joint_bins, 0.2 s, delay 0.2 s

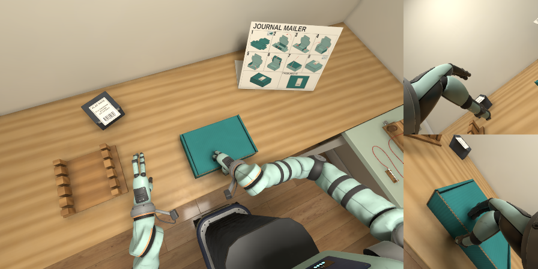R joints 53 17 -55 111 57 -122 106, 431 36 84, 1 0 -100, 98 19 1, 51, tips 13 4 104, 18 68 105, 4 69 105. L joints 1 35 4 131 25 -43 41, 493 290 191, 74 -16 -66, -67 -1 -75, 81, tips 13 11 103, 18 -88 105, 3 -89 105. Torso joints 246. Base. Camera 341 211 774, 31 -21 -93, -36 -93 9

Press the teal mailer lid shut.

130 128 134 132 137 120 129 146 128 131 128 128 127 128 128 126 129 131 122 128 129 123 119 130 255 128 122 129 128 132 129 128 130 128 128 128 128 128
